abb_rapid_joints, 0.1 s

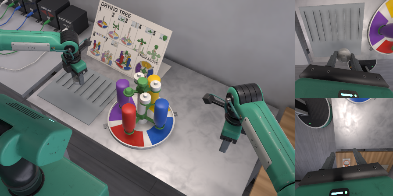R joints 137 57 -125 110 -66 89 125, 512 -331 331, -1 -1 -100, 99 17 -1, 60. L joints 106 60 -112 108 -85 79 33, 554 336 164, 2 0 -100, -22 -97 0, 42. Torso joints 584. Base. Camera -48 -359 1141, 54 31 -78, 54 -84 4
T_ROB_R: MoveAbsJ [137.3,57.2,-125.2,110.4,-66.0,88.8,125.4], vmax, fine, tool0;
T_ROB_R: g_MoveTo 60.3;
T_ROB_L: MoveAbsJ [105.9,59.9,-111.7,108.1,-85.4,79.3,33.4], vmax, fine, tool0;
T_ROB_L: g_MoveTo 42.2;
Set_torso [583.6];
Set_base [0.0,0.0,0.0];

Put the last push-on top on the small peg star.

T_ROB_L: MoveAbsJ [106.9,54.6,-109.2,108.2,-82.9,81.1,38.5], vmax, fine, tool0;
T_ROB_L: g_MoveTo 32.2;
Set_base [0.0,0.1,0.0];
